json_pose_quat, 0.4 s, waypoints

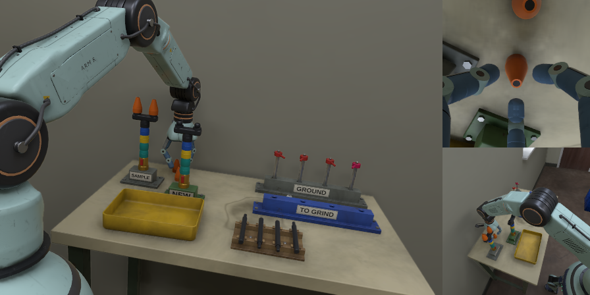R 606 -145 52, 1 0 -100, -3 -100 0, 38, tips 0 -27 147, 23 14 147, -23 13 147. Base. Camera -429 -356 469, 95 8 -31, 11 -99 10
{"arm": {"position": [0.606, -0.145, 0.052], "rotation": [0.001, 1.000, -0.015, 0.003], "gripper": 0.038, "thumb": [0.000, -0.027, 0.147], "index": [0.023, 0.014, 0.147], "middle": [-0.023, 0.013, 0.147]}, "base": [0.000, 0.000, 0.000]}

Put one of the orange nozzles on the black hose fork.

{"arm": {"position": [0.606, -0.145, 0.026], "gripper": 0.030, "thumb": [0.000, -0.022, 0.145], "index": [0.018, 0.010, 0.145], "middle": [-0.018, 0.011, 0.145]}}
